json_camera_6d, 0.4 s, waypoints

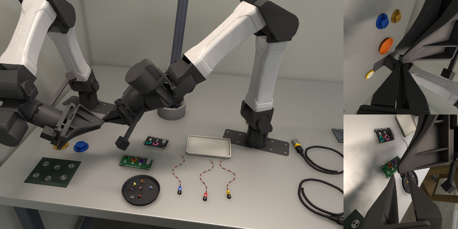R -195 23 753, 85 43 31, 50 -46 -73, 21. L -178 13 759, -78 16 60, -51 -73 -47, 2. Camera 563, 1 -83 -56
{"right": {"position": [-0.195, 0.023, 0.753], "rotation": [0.171, -0.779, 0.604, 0.499, -0.460, -0.735], "gripper": 0.021}, "left": {"position": [-0.178, 0.013, 0.759], "rotation": [-0.366, 0.671, -0.645, -0.506, -0.725, -0.467], "gripper": 0.002}}

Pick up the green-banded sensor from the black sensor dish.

{"right": {"position": [-0.193, 0.022, 0.750], "rotation": [0.169, -0.771, 0.614, 0.481, -0.479, -0.734], "gripper": 0.021}, "left": {"position": [-0.179, 0.013, 0.758], "rotation": [-0.366, 0.669, -0.646, -0.504, -0.727, -0.467], "gripper": 0.000}}
